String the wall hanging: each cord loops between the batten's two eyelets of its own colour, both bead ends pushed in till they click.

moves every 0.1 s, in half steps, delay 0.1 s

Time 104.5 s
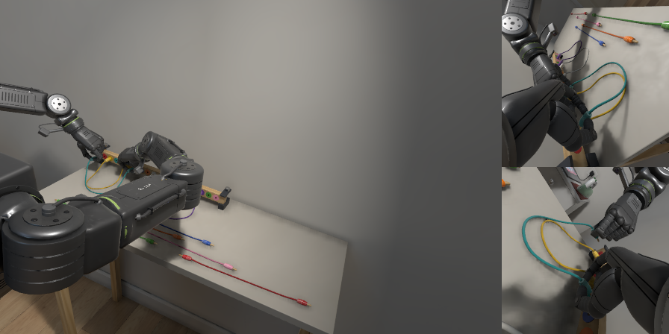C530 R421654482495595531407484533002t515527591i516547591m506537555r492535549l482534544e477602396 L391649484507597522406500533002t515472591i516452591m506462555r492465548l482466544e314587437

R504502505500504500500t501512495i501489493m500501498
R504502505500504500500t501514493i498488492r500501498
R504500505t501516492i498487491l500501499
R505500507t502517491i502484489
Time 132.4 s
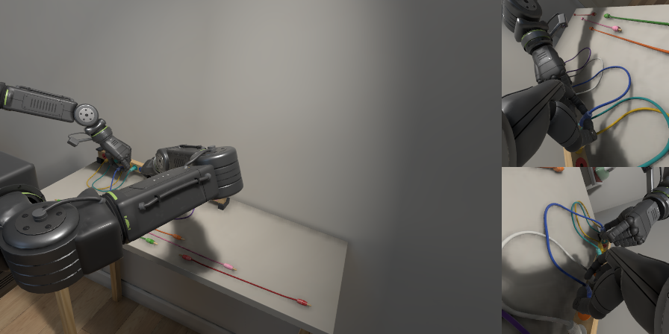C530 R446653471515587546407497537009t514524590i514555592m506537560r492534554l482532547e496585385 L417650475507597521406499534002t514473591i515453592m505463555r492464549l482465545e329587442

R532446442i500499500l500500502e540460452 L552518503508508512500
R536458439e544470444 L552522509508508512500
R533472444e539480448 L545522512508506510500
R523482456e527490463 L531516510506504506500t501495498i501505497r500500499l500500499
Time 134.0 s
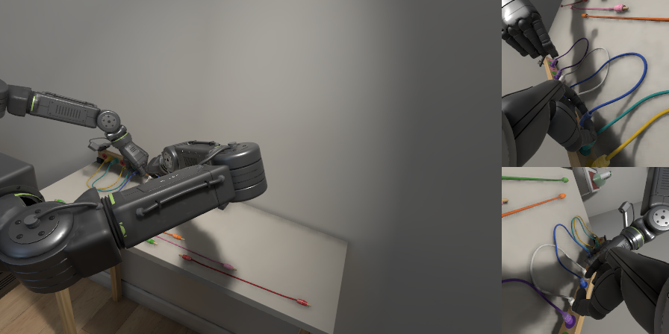C530 R453643457515587546407497537010t514523590i514556592m506537562r492534556l482532550e505575373 L428654478501596528409490540002t515473591i516453592m505463555r492464549l481465545e345588443

L501498504
hold
hold
hold
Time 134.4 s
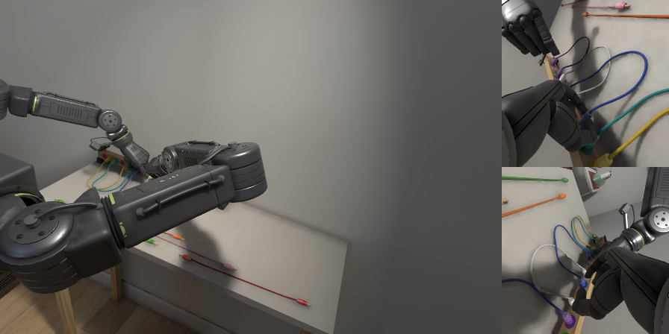C530 R453643457515587546407497537010t514523590i514556592m506537562r492534556l482532550e505575373 L429654479501596528409490540002t515473591i516453592m505463555r492464549l481465545e345589443

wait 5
L501500502t501495498m500500501
L501500504500498500500t501492497i501507496
L502500506500496500500t501490495i501509494m500500499r500500499l501500499
L503502508t501489495i502510494
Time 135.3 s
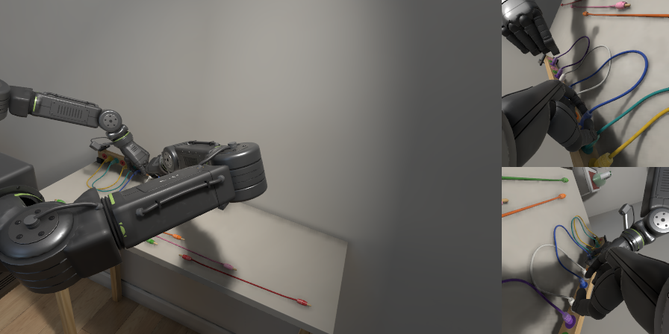C530 R453643457515587546407497537010t514523590i514556592m506537562r492534556l482532550e505575373 L429654479501596528409490540002t515473591i516453591m505463556r492464549l481465545e346589443

L501502508500496500500m500500498
L501502508500496500500t501488494i503512492m500499498r500499499
L501502508t500486493i503514490
L501502508t500485493i504516489l500499499
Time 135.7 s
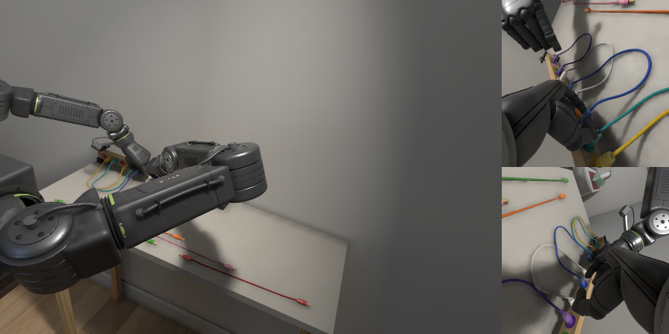C530 R454643457515587547407497537010t514523590i514556592m506537562r492534556l482532550e505575373 L429654480500596528408490538001t516471590i515453591m505463553r492464548l482465544e347589443

Lt500484491i504517487
Lt501482490i505519486
hold
L499500503
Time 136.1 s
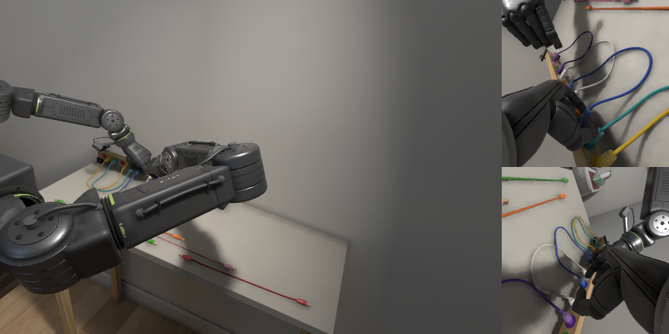C530 R454643457515587546407497537010t514523590i514556592m506537562r492534556l482532550e505575373 L429655481500596528408489537000t516471589i516453591m505462553r492463547l482464543e347590443

hold
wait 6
L497502503
L498502505
L498502507
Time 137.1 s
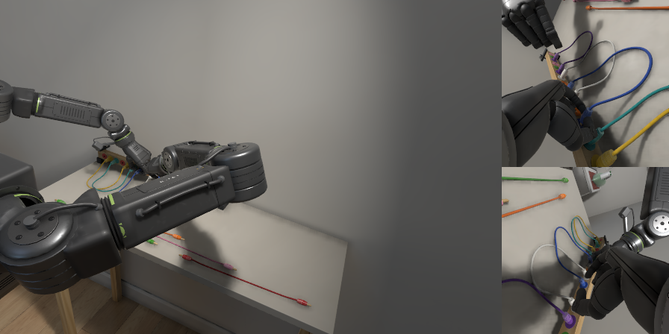C530 R454643457515587546407497537010t514523590i514556592m506537562r492534556l482532549e505575373 L429655481500596528408489537000t516470589i516453591m505462553r492463547l482464543e348590443

L499502509t501483491i505519485
hold
hold
hold
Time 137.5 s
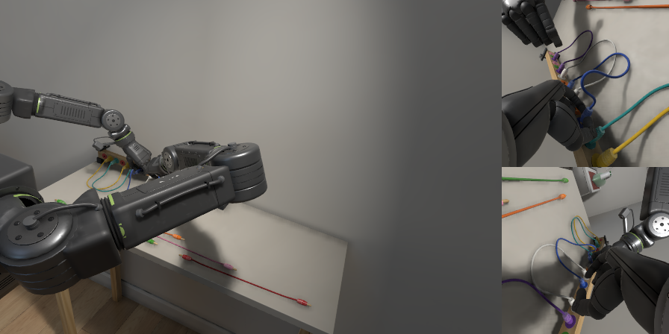C530 R454643457515587547407497537010t514523590i514556592m506537562r492534556l482532549e505575373 L430655482500596528408489537000t516470589i516454591m505462553r492463547l482464543e348590443

hold
Lt501481489i504519487
hold
hold
